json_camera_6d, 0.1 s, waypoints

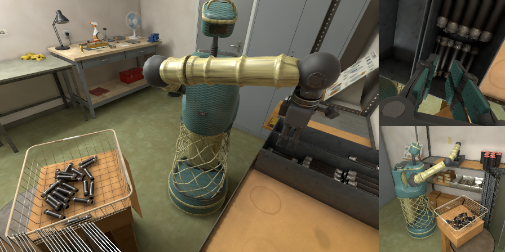R 309 44 585, 7 73 68, -58 59 -57, 25. Base. Camera 1587, 6 -81 -58
{"arm": {"position": [0.309, 0.044, 0.585], "rotation": [0.815, 0.351, -0.462, -0.576, 0.588, -0.568], "gripper": 0.025}, "base": [0.000, 0.000, 0.000]}

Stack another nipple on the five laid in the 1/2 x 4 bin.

{"arm": {"position": [0.283, 0.020, 0.564], "rotation": [0.803, 0.272, -0.530, -0.588, 0.503, -0.633], "gripper": 0.025}, "base": [0.000, 0.000, 0.000]}
